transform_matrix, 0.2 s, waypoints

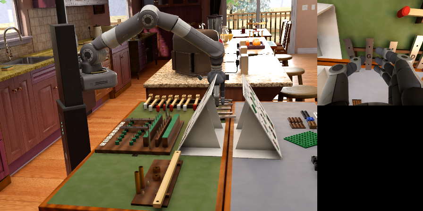R 627 -363 86, 0 0 -100, 57 82 0, 25, tips 0 -25 176, 30 22 178, 0 23 178, -30 23 178. Base. Camera -430 -1982 627, 38 88 -27, 91 -41 -6
matrix: -0.820 0.573 -0.002 0.627 0.573 0.820 0.000 -0.363 0.002 -0.002 -1.000 0.086; gripper: 0.025; thumb: 0.000 -0.025 0.176; index: 0.030 0.022 0.178; middle: 0.000 0.023 0.178; ring: -0.030 0.023 0.178
base: 0.000 0.000 0.000

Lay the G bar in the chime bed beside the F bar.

matrix: -0.825 0.566 0.000 0.636 0.566 0.825 -0.002 -0.370 -0.002 -0.002 -1.000 0.064; gripper: 0.016; thumb: 0.000 -0.020 0.176; index: 0.030 0.016 0.178; middle: 0.000 0.018 0.178; ring: -0.030 0.018 0.178
